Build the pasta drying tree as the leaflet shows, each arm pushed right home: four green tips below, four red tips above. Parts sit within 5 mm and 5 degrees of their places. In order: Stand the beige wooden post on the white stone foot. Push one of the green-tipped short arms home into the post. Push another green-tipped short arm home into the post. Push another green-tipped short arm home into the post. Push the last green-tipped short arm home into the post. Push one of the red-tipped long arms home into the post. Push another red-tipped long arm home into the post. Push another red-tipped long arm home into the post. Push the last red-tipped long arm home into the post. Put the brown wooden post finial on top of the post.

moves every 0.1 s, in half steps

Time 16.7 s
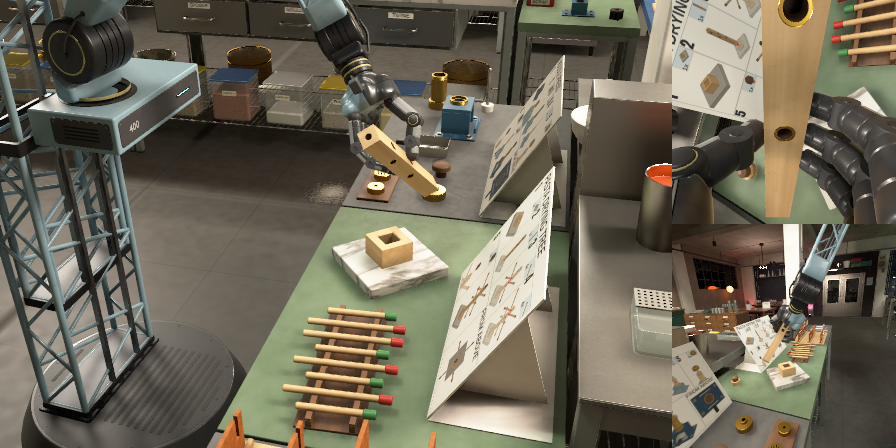C531 R527659574540567437413550498028t500473675i530525678m500525678r470525678e440514599

R487492506437470527500
R485494502434474527500
R486498503434480527500e570548547
R486504503437484527500e575558546
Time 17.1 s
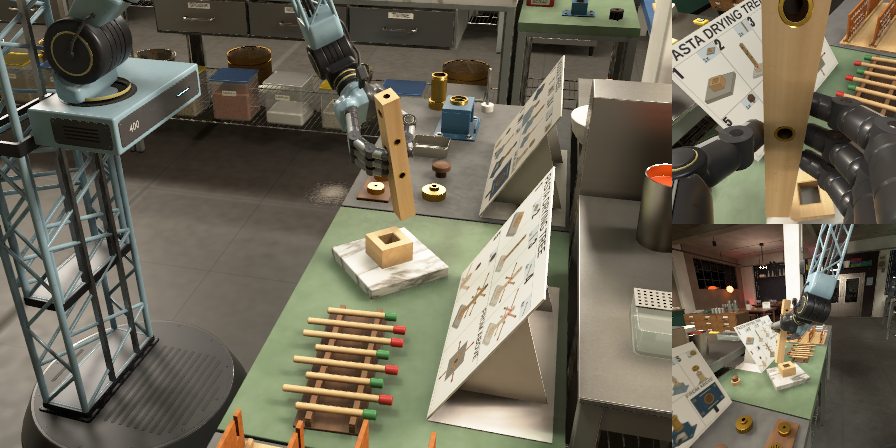C531 R525658575542542420409520463028t500473675i530525678m500525678r470525678e452521609

R489514503449490522500
R492526502462494516500
R494524501476498509500
hold
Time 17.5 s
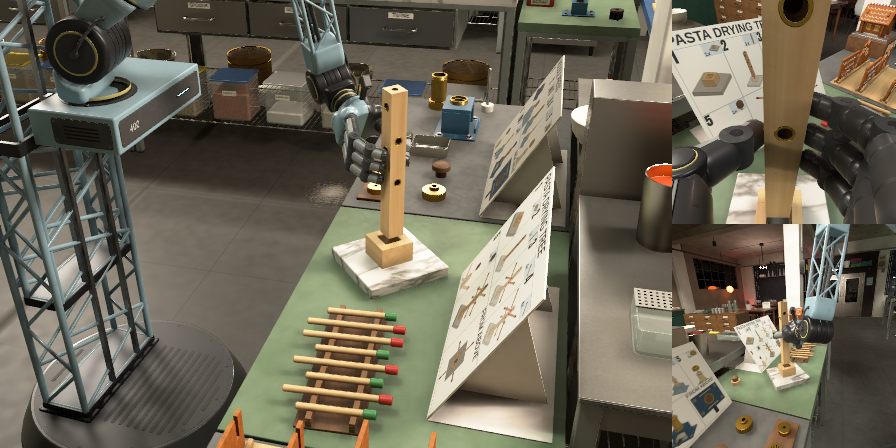C531 R523662575542527413410500457028t500473675i530525678m500525678r470525678e464532616

hold
hold
R499500502498500499500
R495506509497502498500
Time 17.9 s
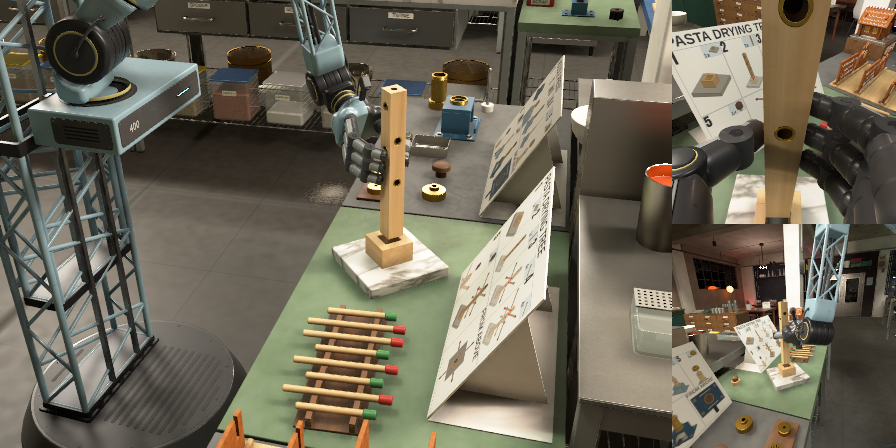C531 R523662575542526413410500457028t500473675i530525678m500525678r470525678e465533616

R491514515496504500500
R494516513496504500500
R500514504
R499516497
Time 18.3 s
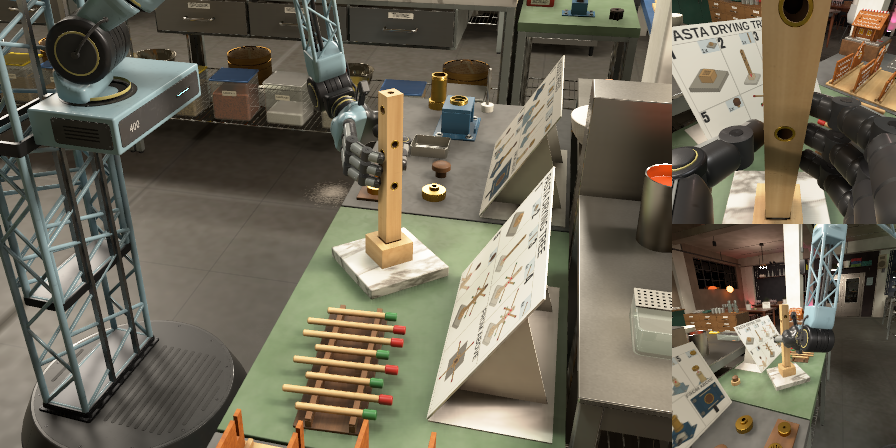C531 R522665577540524411409500459028t500473675i530525678m500525678r470525678e469537619

R498520499
R500526500
R500532500e522530495
R498536499e523532493
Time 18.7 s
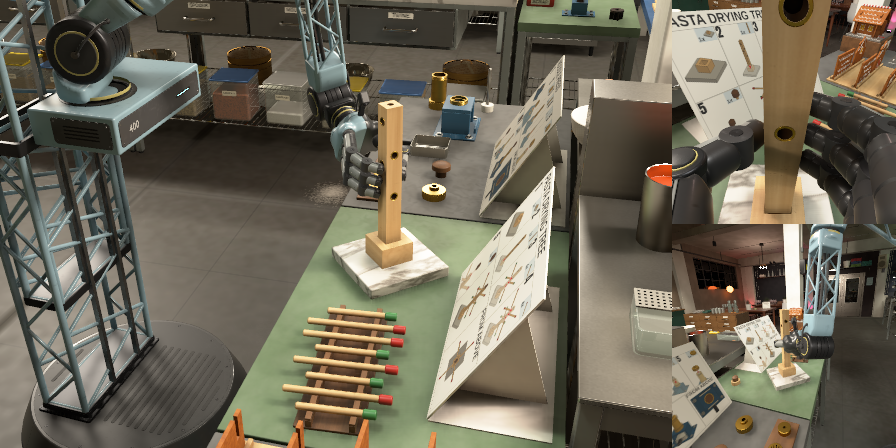C531 R522671577540524411409500459028t500473675i530525678m500525678r470525678e473542618

R501534498
R500528500
R500520500
hold
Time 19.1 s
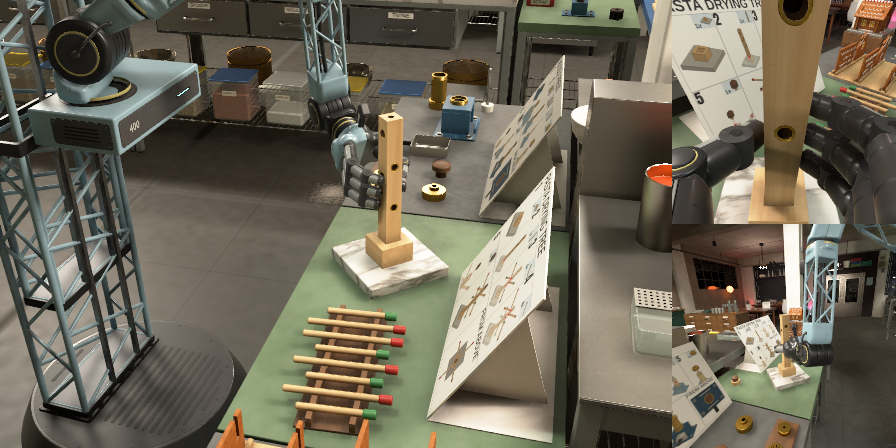C531 R522676577540523411409500459028t500473675i530525678m500525678r470525678e476548618

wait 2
R498504499t500517494i500494498r500493498
Rt500509500i500502501m500497500r500502501
Rt500483508i500535506m500522506r500536506
Rt500452506i500570498m500539505r500573496
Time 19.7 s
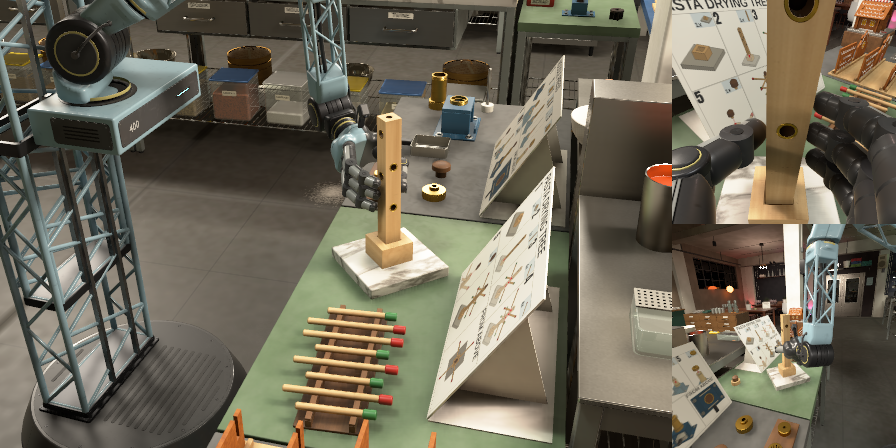C531 R522677577540524411409500459046t500467680i530545683m500536683r470545684e477548618

Rt500439500i500582483m500557499r500582482
Rt500450494i500557479m500542495r500554481
Rt500473493m500527494r500525487
Rt500487495i500516489r500514490
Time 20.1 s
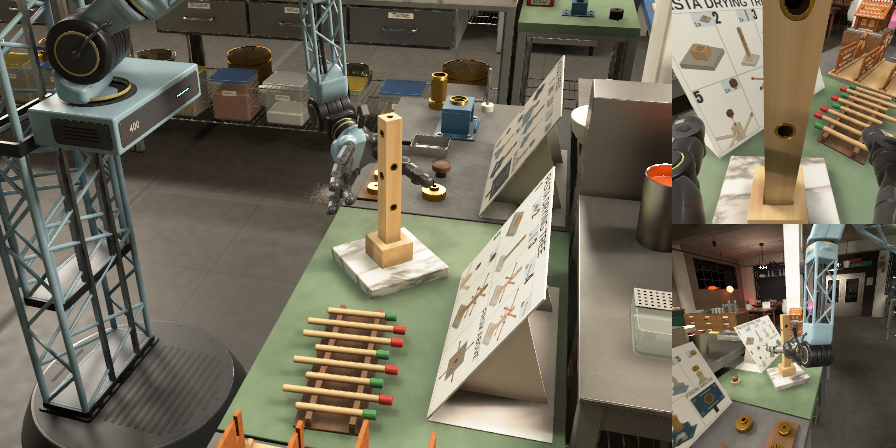C531 R522677577540524411409500459152t500412678i530615664m500587679r470615665e477548618

Rt500492497i500511491r500511491
Rt500495498m500502499
Rt500499499
R490492513507502497500t500505500i500501499m500497500
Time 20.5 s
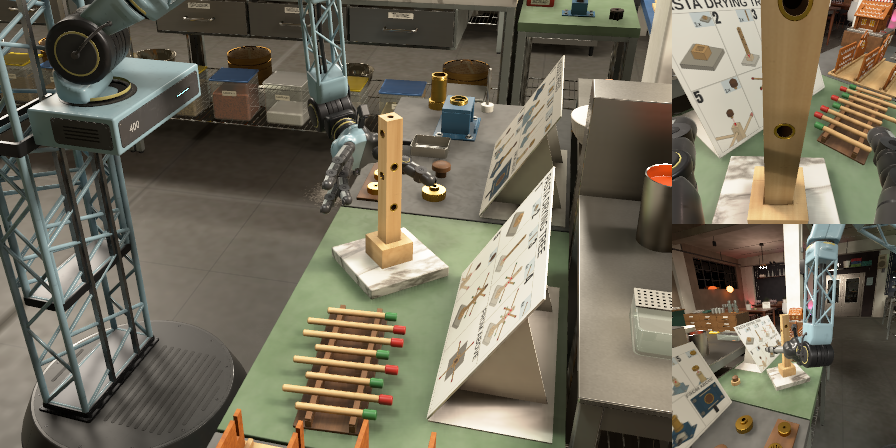C531 R522677577540524411409500459152t500408676i530625657m500590678r470624657e477548618

R473480533516504493500t500508500m500493500
R454476544532508487500t500509500m500491500
R443482543549514481500t500510499m500490499e438422464
R441492532560520478500t500509499m500490499e426418445
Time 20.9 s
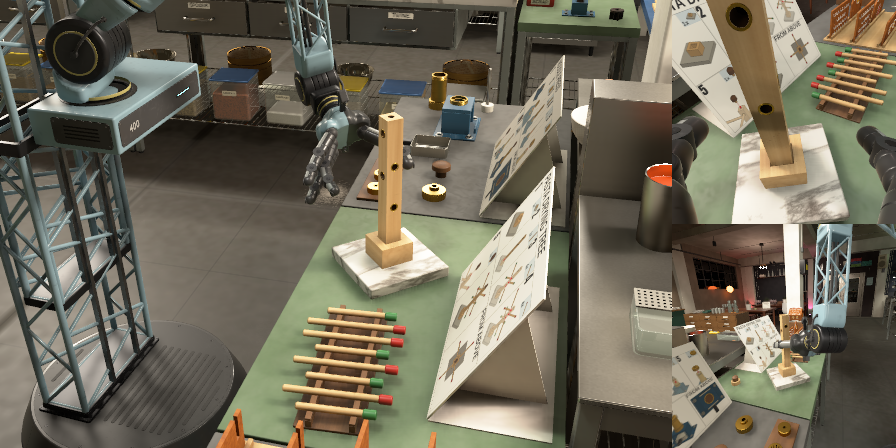C531 R512673586538542418407521469135t500419676i530625657m500577678r470624657e468536616

R440498522564526476500t500508500m500490500e417420440
R444504515566532477500t500507500m500490500
R447506505564538480500t500506500m500489500
R453506492561542481500t500507500m500489500
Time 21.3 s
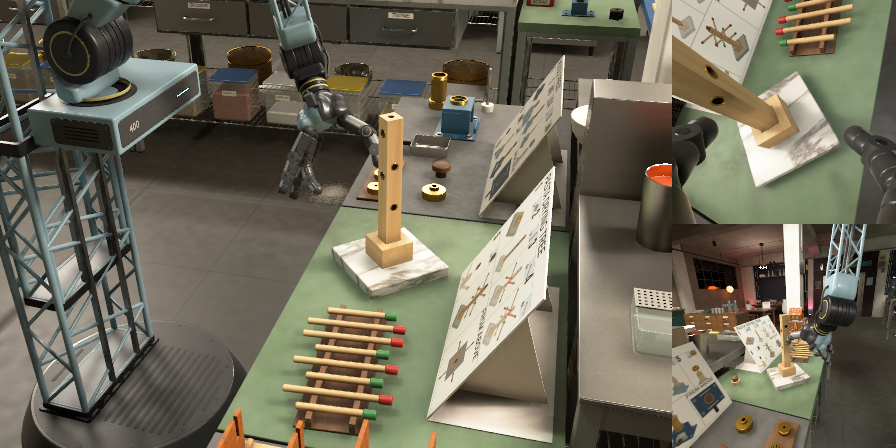C531 R501675589530569435411545507114t500428676i530625657m500564678r470625657e451521604

R458508484560546483500t500507499m500489500
R464508475554552484500t500508499m500489500
R471508463552556485500t500508500m500489500
R477508453547560484500t500509500m500489500e441480443
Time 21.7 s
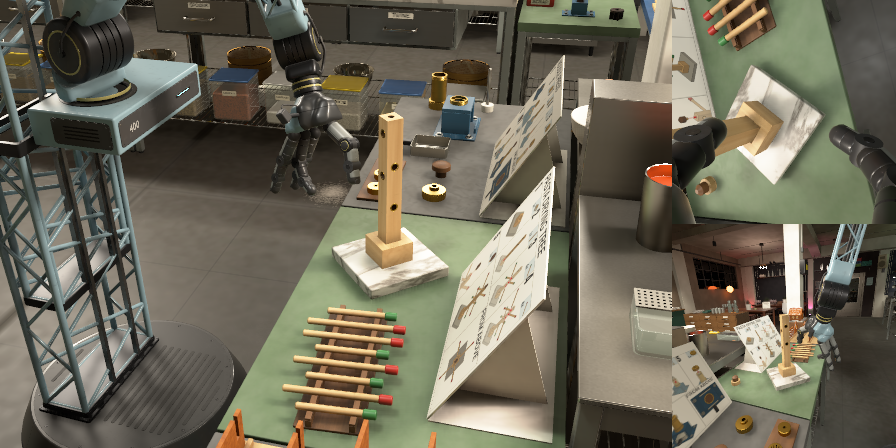C531 R493677584520587455430545556092t500436676i530625657m500551678r470625657e436513594

R480506445542562486500t500509500m500488500e448488443
R483506440535564484500t500509500m500488500e460494447
R488508436531568484500t500509500m500488500e467498451
R488508436528570484500t500509500m500489500
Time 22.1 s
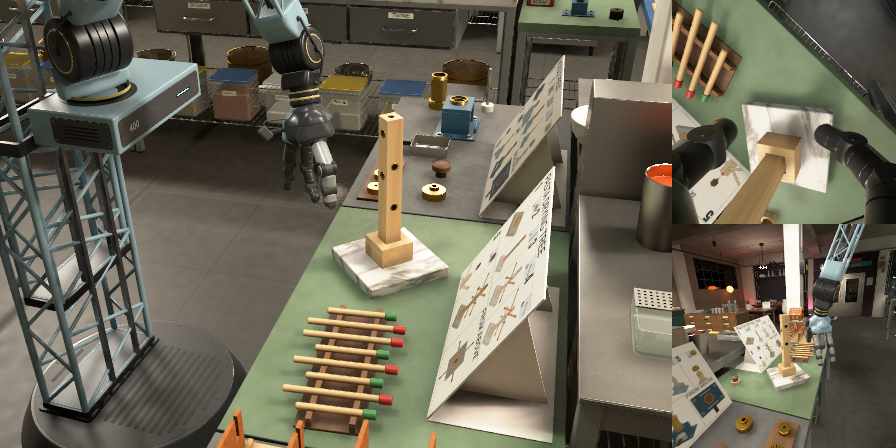C531 R489679572513594470473533590067t500446676i530625657m500537678r470625657e427512584

R487508438524570484500t500510500m500489500
R487506441519570484500t500511500m500488500
R487508448518570485500t500512500m500489500
R487510452517570484500t500512500m500495500
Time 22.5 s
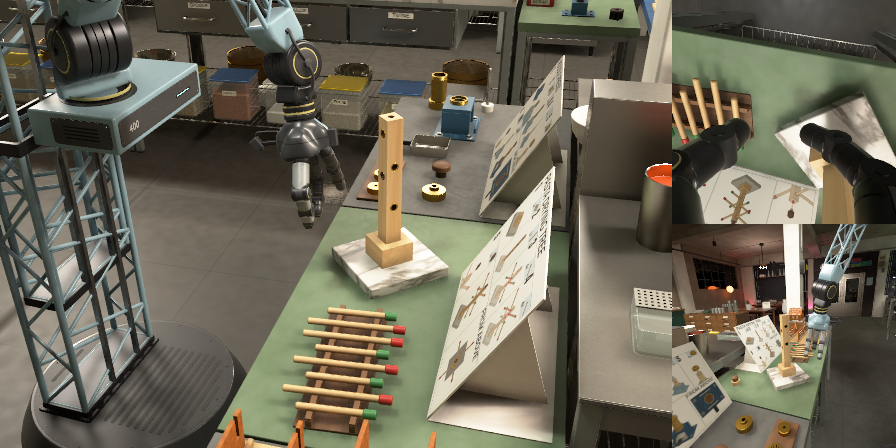C531 R486680560511597478526519595042t500459676i530625657m500523678r470625657e422512577

R487510457514570485500t500512500m500496500
R488512462511570486500t500512500e498506487
R491514464511572486500t500512500e505506491
R495514466511572486500t500503499i500500501m500495498e514506499
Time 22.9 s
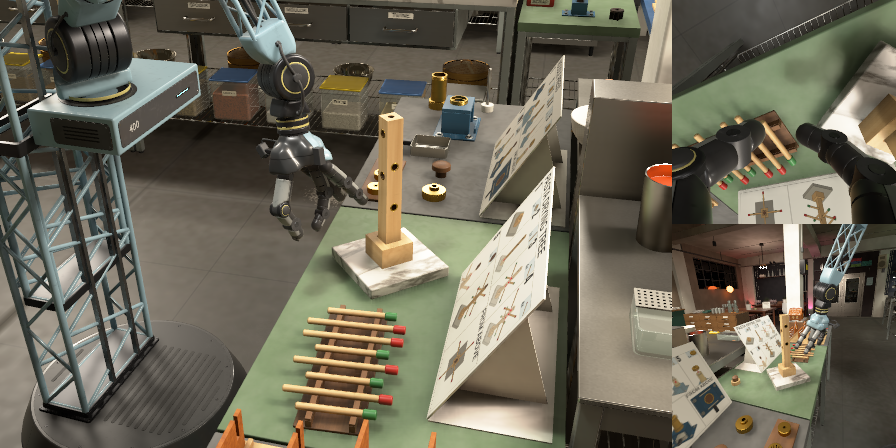C531 R484683552511597481573505568026t500472676i530625657m500521678r470625657e422514574

R500514469508572486500t500509497i500496504m500484494r500495504e520506505
R505516473506572487500t500503500i500500501m500501500r500500499e527512510
R511520474505572489500t500502500m500501501r500501499e535516512
R518520474505574489500t500508498i500498502m500493498r500497502e544518513
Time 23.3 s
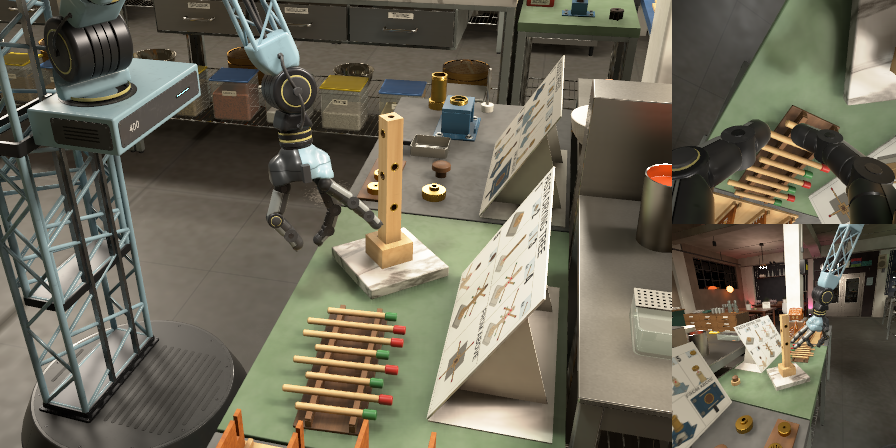C531 R485687546510597480598495520018t500476675i530624658m500516677r470624657e428516575

R525522475504574490500t500500501i500501499m500505502r500502499e548522513
R529522476502574492500t500500501
R532524475501574494500i500502498
R536522475499574497500i500502498
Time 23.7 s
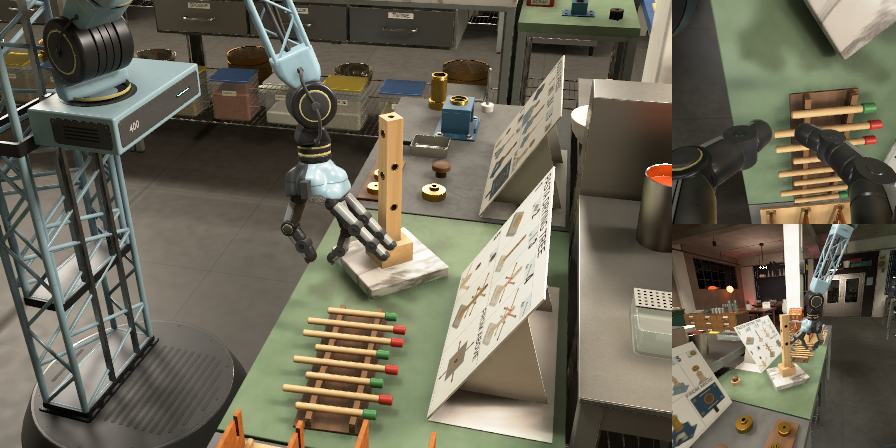C531 R491692540503598478593489465020t500477676i530623659m500520678r470625656e438521577

R538522476498572499500m500501500
R541522476496572500500i500503497
R541520476496574502500
R541518476494574506500e557552502
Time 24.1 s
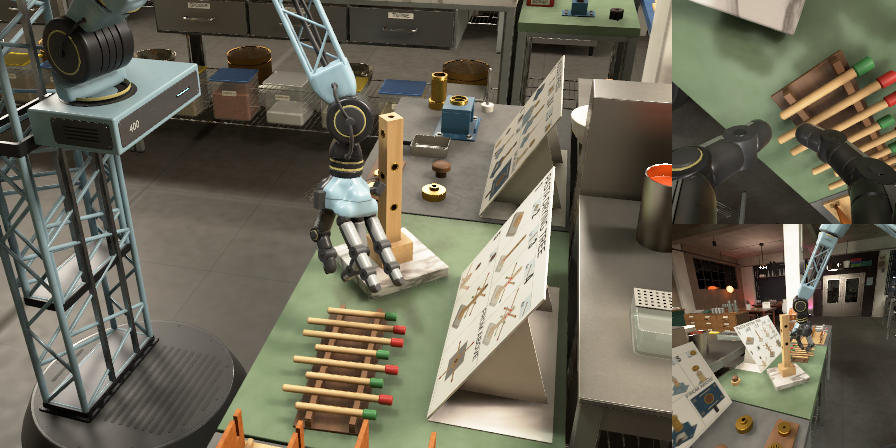C531 R499696534490597478560489421021t500477676i530622659m500521678r470625657e450530578

R540518473494572510500
R537518474492572514500
R537516474490570517500
R535518474489566522500
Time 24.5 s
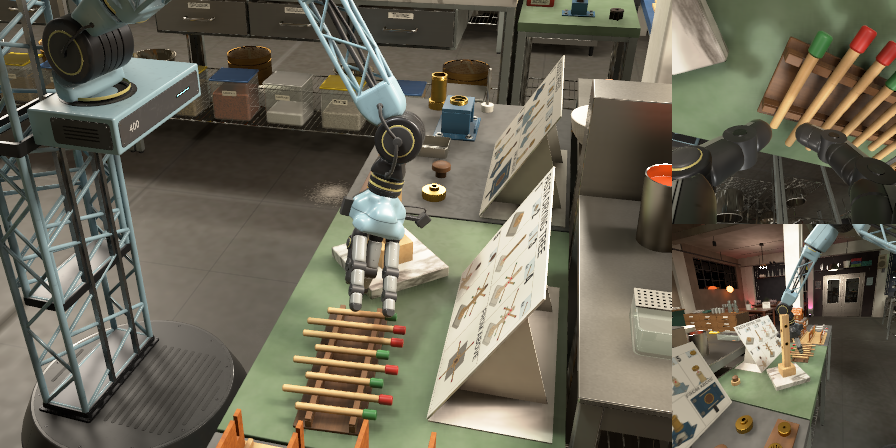C531 R507700529469594484512487402021t500477676i530622659m500521678r470625657e463544578

R532522475490560524500
R524530480491548523500
R517538484492534516500
R508532491495518511500
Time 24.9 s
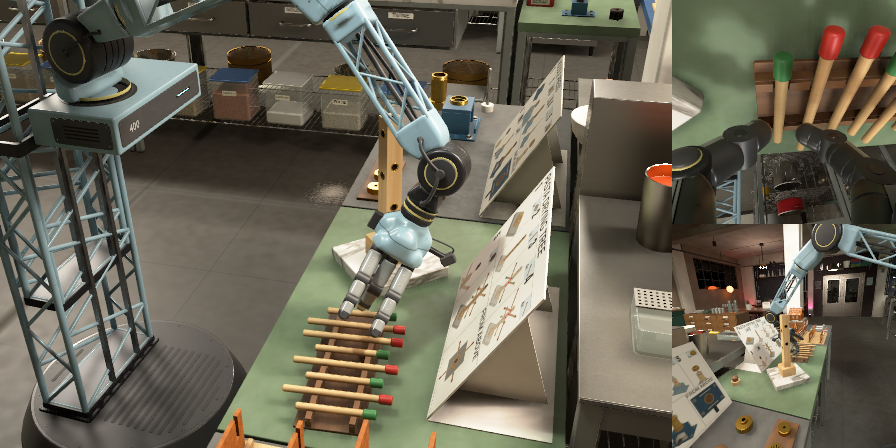C531 R511706525452587492482481403021t500477676i530622659m500521678r470625657e475564577

hold
R500502500500500500500
hold
Ri500503498m500499500
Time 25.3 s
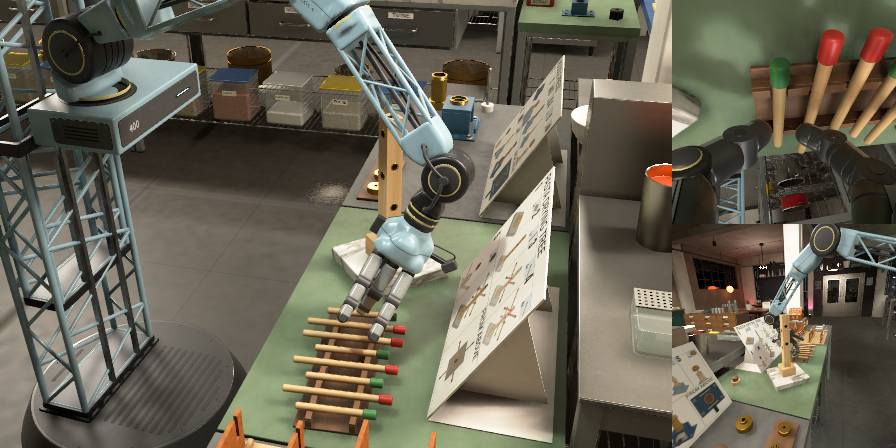C531 R511707525451587493481481404021t500477676i530622659m500521678r470625657e476567576

R498508499t500503500m500497500e497502493
R497516501t500503499i500501499m500494498r500499501e500508493
R497522498t500511496i500495504m500483493r500496503e503514495
R498522499t500502500i500501499m500499500r500499500e505514496
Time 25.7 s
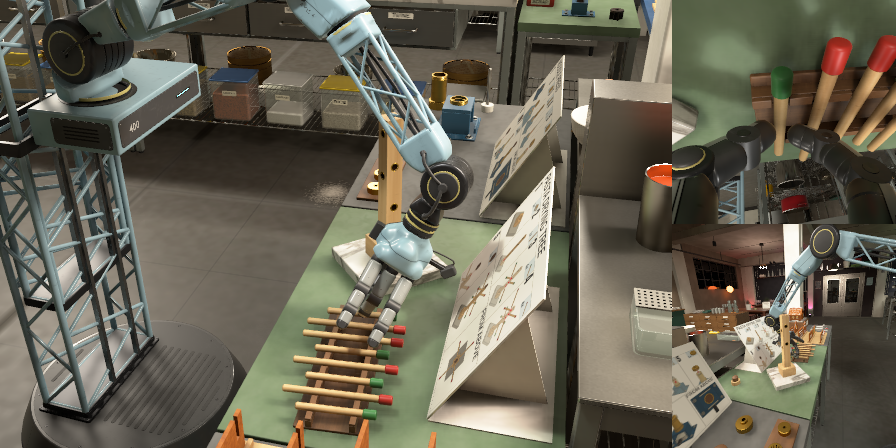C531 R511711525451587493481481404004t500483674i530622660m500510674r470622659e476569575

R500518500t500504499i500499501m500495499r500499500
R500512500t500509497i500494505m500488495r500494505
R500510500t500497502i500502498m500506503r500502499
Rm500508503
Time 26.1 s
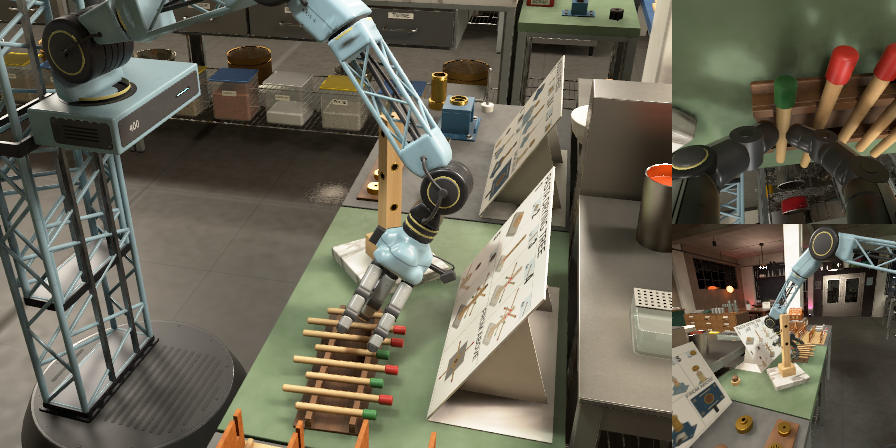C531 R511713525451587493481481404008t500482675i530621660m500514677r470622659e477571575

Rm500509503
Ri500502498m500504501r500501499
Rt500500501m500502501
R498502499t500504500m500496500
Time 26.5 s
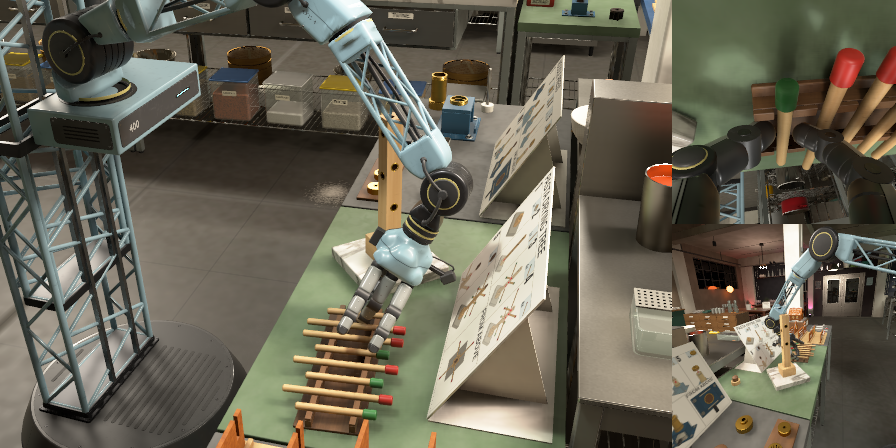C531 R511713525451587493481481404015t500480676i530625657m500518678r470623659e477571575

R498504499t500506500m500495500
Rt500507500m500495500
R500502500t500502499m500498499
R500494500t500510495i500496503m500484493r500499500
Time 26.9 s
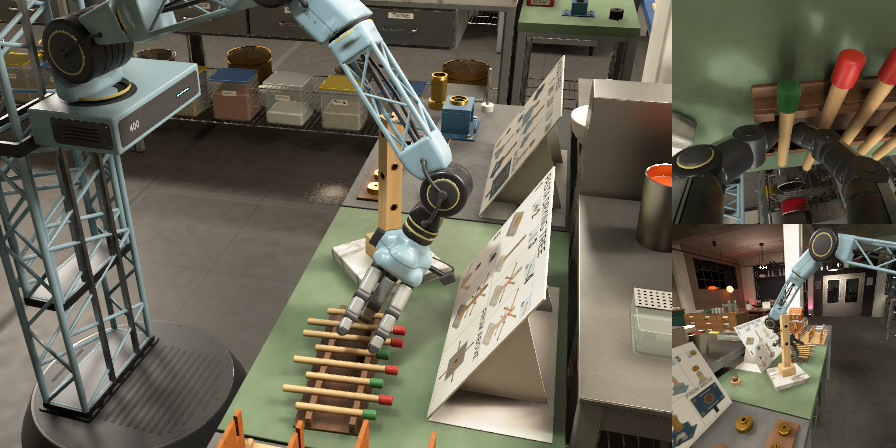C531 R511713525451587493481481404009t500484677i530624657m500515679r470622659e477571574

R500484500t500518491i500494505m500472485r500496503
R502466504497502493500t500519490i500492506m500469484r500493505
R506452509494506482500t500513494i500492506m500478490r500493505
R512448515495512466500t500510496i500492506m500482492r500495503
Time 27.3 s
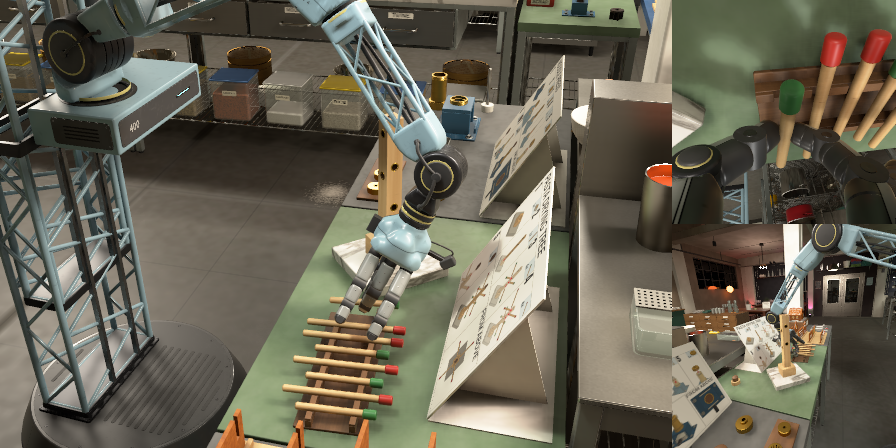C531 R512706526458591492477480405006t500485675i530615664m500514678r470608670e475564576

R514456523493516454500t500508496i500492505m500484493r500498501
R518464528492520444500t500511495i500492505m500480491
R522468532494524440500t500514494i500492505m500477489
R522470530498526442500t500518492i500494504m500472486r500505497
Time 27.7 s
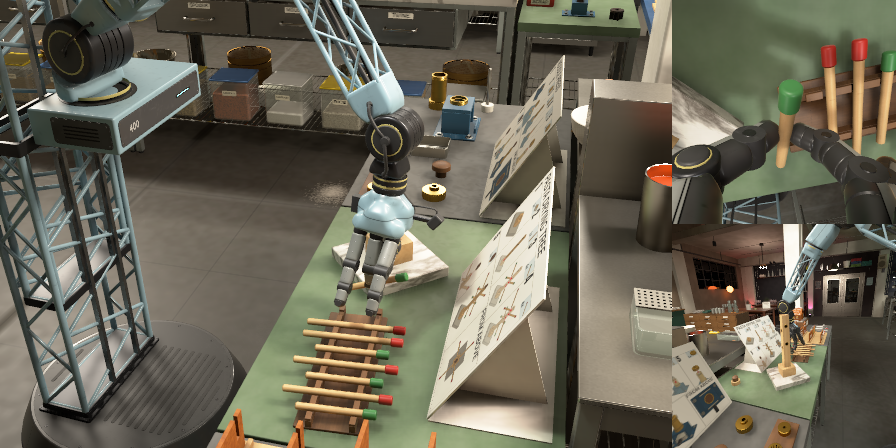C531 R517699532495599490456489411006t500485675i530606670m500514677r470603674e462542579

R522474530500528446500t500520491i500494504m500469484
R523476528504528455500t500521489i500493504m500466481
R521478527509526470500t500521490i500493504
R523480524518524485500i500493503
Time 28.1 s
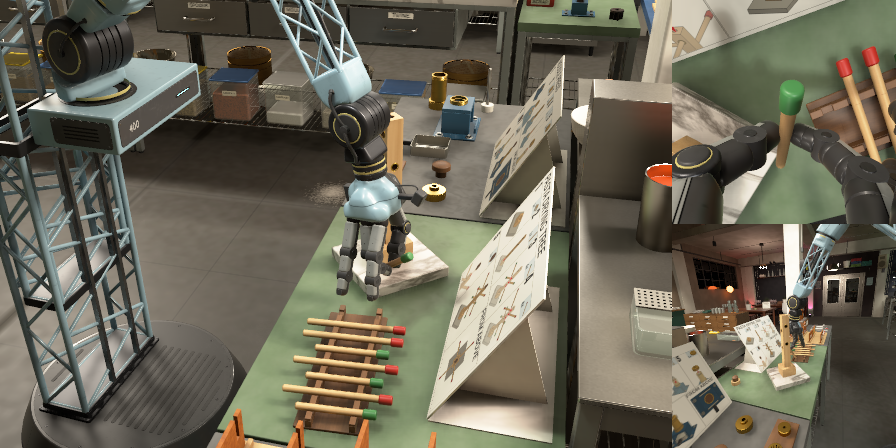C531 R522694537520598491438505422005t500486675i530598675m500514677r470608670e452532577

R529478522529524499500e473506448
R534476521540524511500e482524437
R536474517550524519500e497542432
R539472517555522522500e504558425
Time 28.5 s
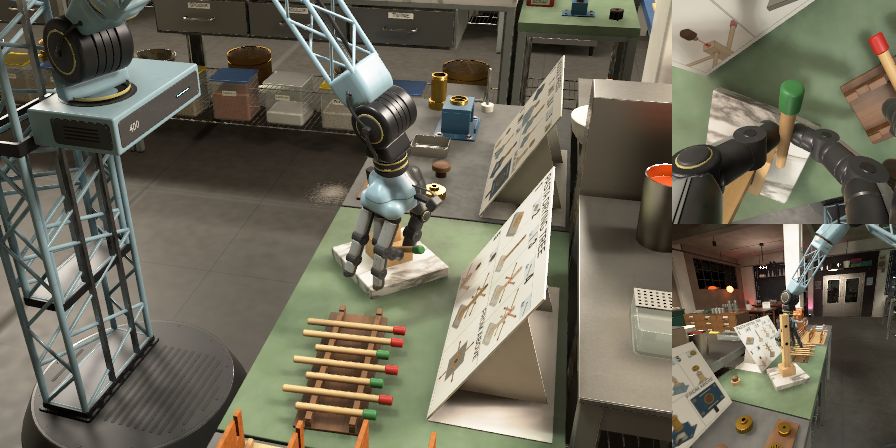C531 R529689542513598517424521438005t500486675i530594676m500514677r470608670e449536567

R538470519557518526500e513574426
R533474518554516526500e521582435
R524480522545512523500
R511486523533508515500
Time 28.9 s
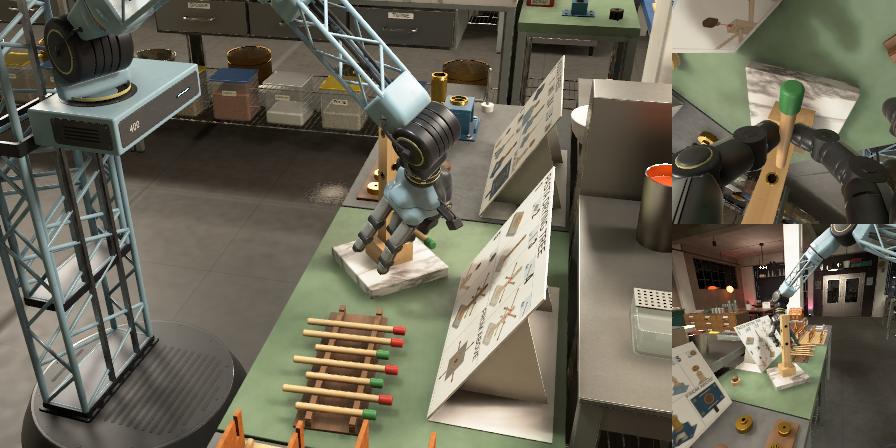C531 R535684547501588548414525456005t500486675i530594676m500514677r470608670e452550555

R504492517518502509500
R501498506508500502500
Rt500518492m500470484
Rt500512495i500498501m500477490r500498501
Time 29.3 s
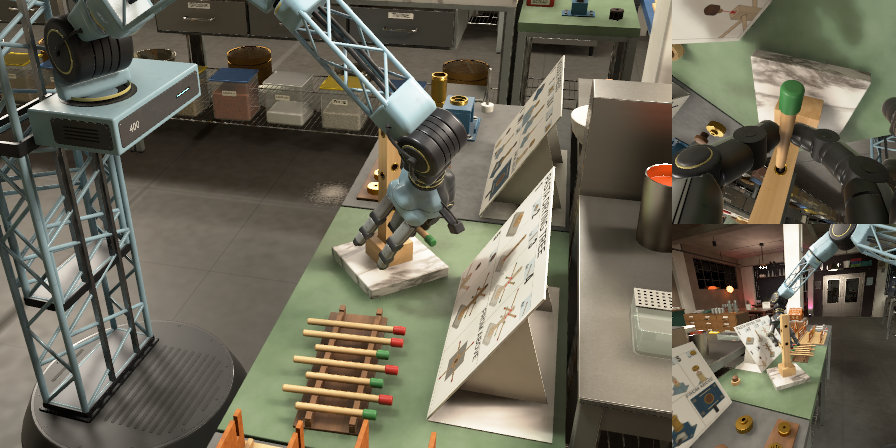C531 R535683548500585552413526458005t500486675i530594676m500514677r470608670e453554553

R498500503t500508497m500484493
R494500513498496499500i500499501r500499500
R492500521r500498501
R492500521498496499500i500501500r500497502
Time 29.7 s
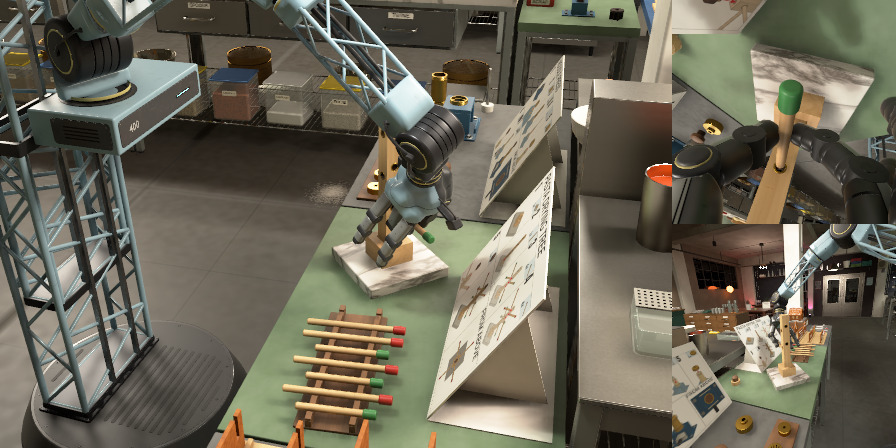C531 R534683551500586552414526456006t500485675i530593677m500514678r470605672e453552554

R492500516r500496502
R493500515
R492498516
R488500523r500498501
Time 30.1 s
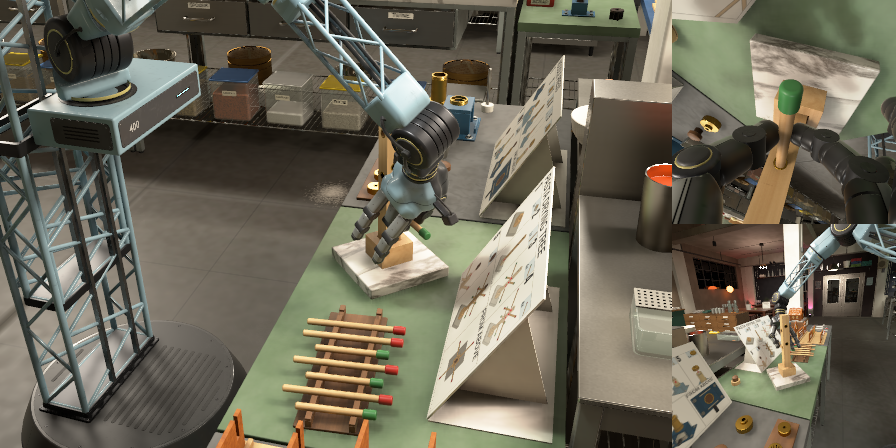C531 R532683555499586551415526455006t500485675i530594677m500514678r470601674e452550556

R486500527r500497501
R487500525
R490500520r500497501
R494500513r500496501
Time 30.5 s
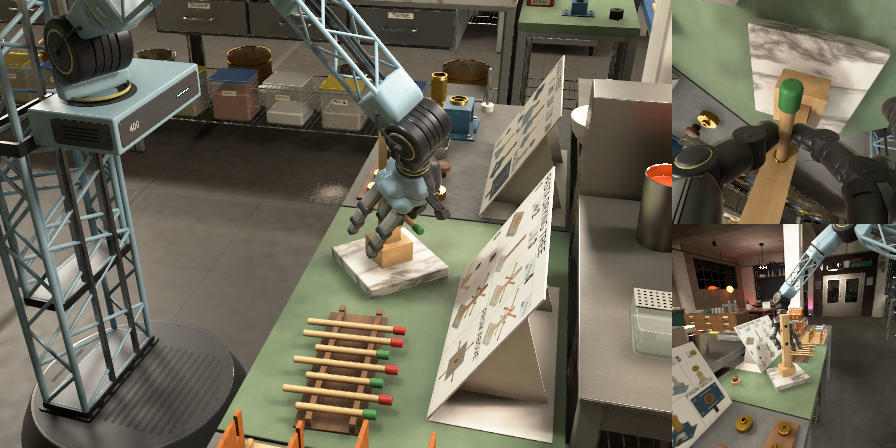C531 R530683560499586551415526455006t500485675i530594677m500514678r470597675e451547557

hold
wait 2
R500500500t500504498m500492497
R500498500t500499500m500500501
Rm500501500
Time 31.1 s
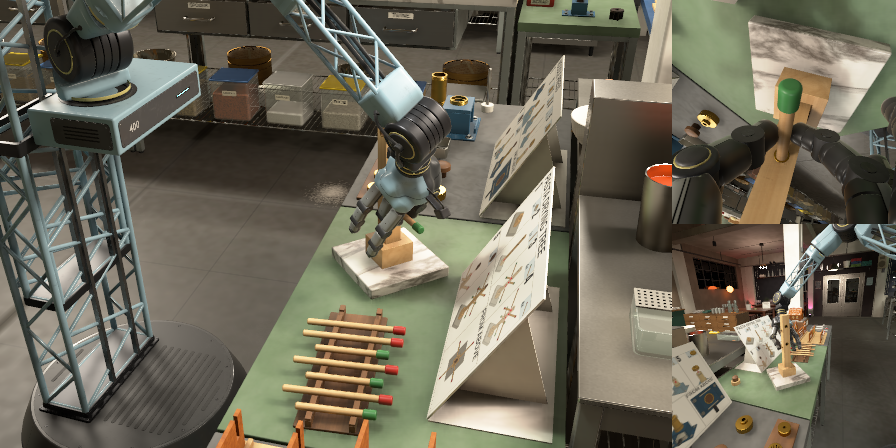C531 R530683560499586551415526455009t500483676i530594677m500515678r470594676e451547558

hold
R500500500t500499500m500500499
Rt500498500i500502499m500501500r500502499
Rt500494500i500506497m500505500r500506497
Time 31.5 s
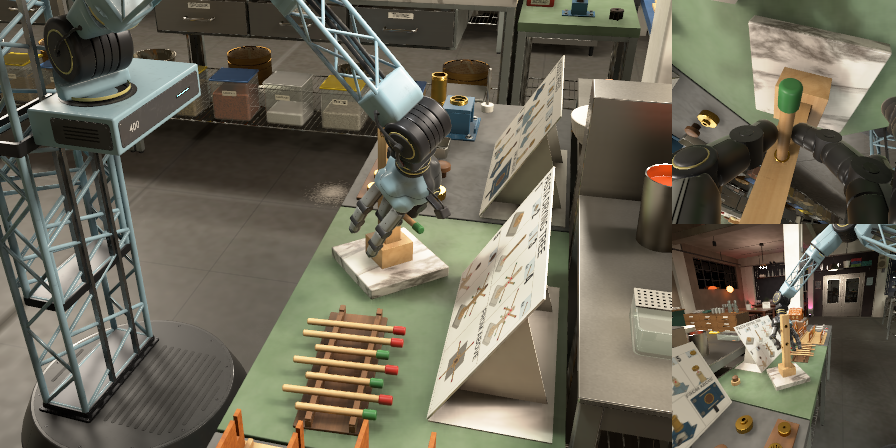C531 R530683560499586551415526455012t500482676i530595676m500517678r470595676e451547558

R498496499t500494500i500517491m500505500r500518491
R498492499t500496500i500517491r500518490
R497484498i500516490m500501500r500516490
R495474497i500514490r500514490
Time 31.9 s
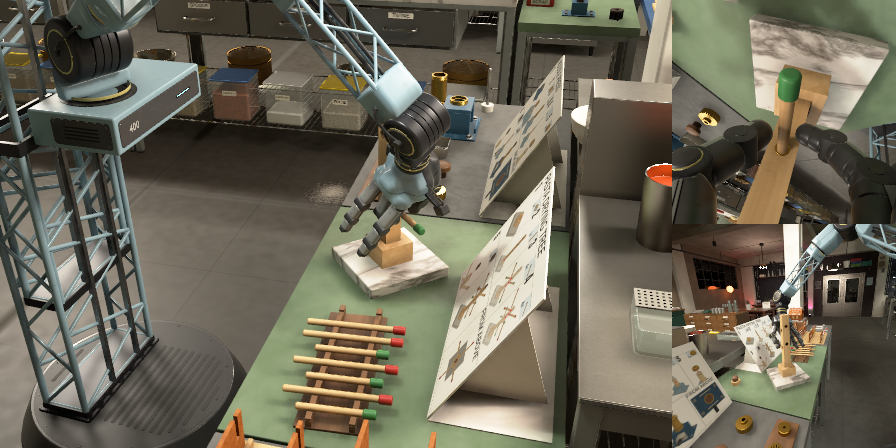C531 R530681560499586551415526455021t500477676i530614666m500521678r470615664e451546558

R491466495498500499500i500511491r500511492
R483466485491498495500i500508493
R476472474483496490500r500502498
R469486455468492480500
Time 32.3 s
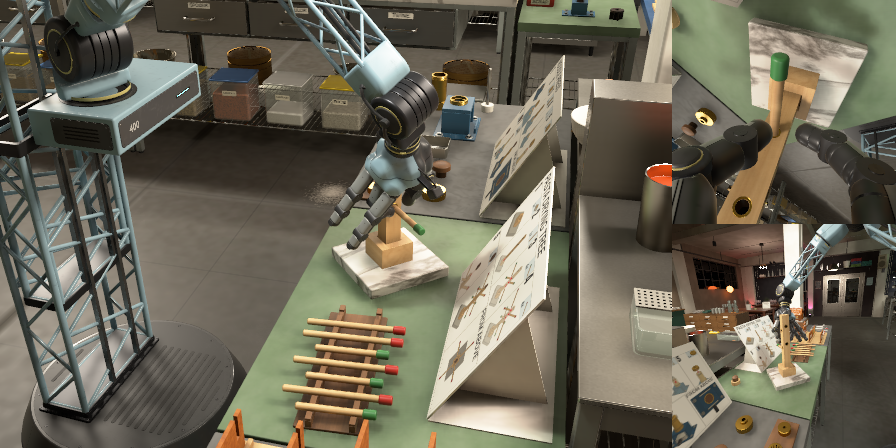C531 R526675555503590543417527451021t500477676i530624657m500521678r470623658e446538561

R463504442456488473500r500501499
R460518435448484470500e467434557
R459526433444484473500e487444574
R462530432443482474500e497460566
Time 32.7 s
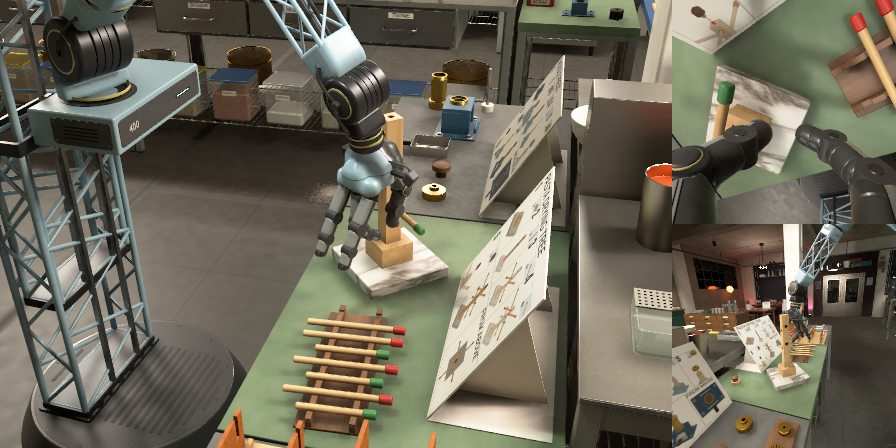C531 R518679541519598509429520433021t500477676i530624657m500521678r470624657e439525571

R464536429444480480500
R471536433455478489500
R480534448469476500500
R486534449483474516500
